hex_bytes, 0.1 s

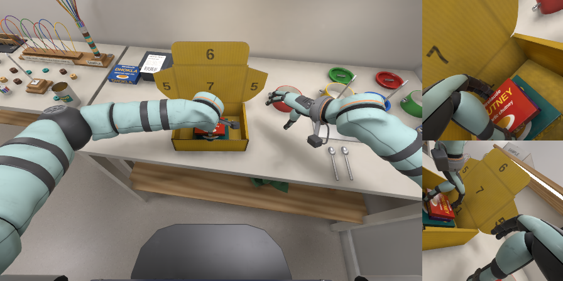R 195 414 347, -20 94 28, -53 -34 78, 74, tips 13 -4 105, 18 82 106, 4 83 105. L -2 502 377, 0 100 0, 0 0 -100, 65, tips 11 1 105, 17 -76 105, 4 -77 105. Base. Head 0 52. Camera 552, 0 85 53, 100 0 0

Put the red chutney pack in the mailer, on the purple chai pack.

8008008008008008001398008008008008008008008008008008008008008008002CF7FB8627F98027BB7FC7FF7D7800800800800800800
